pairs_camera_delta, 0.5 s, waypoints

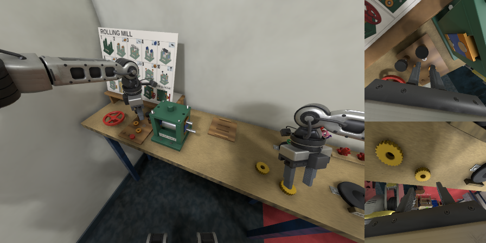R 355 187 373, 6 97 24, 99 -8 8, 55. L -189 -29 559, 0 72 69, 34 65 -68, 23. Base. Camera 1291, 0 -72 -70

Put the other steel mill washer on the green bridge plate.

R: position x=+0 y=+0 z=+0 | L: position x=-3 y=+43 z=+44 rotation rx=+0.3 ry=-1.4 rz=-1.3 | base forward=+0 left=+0 turn_left=+0.0
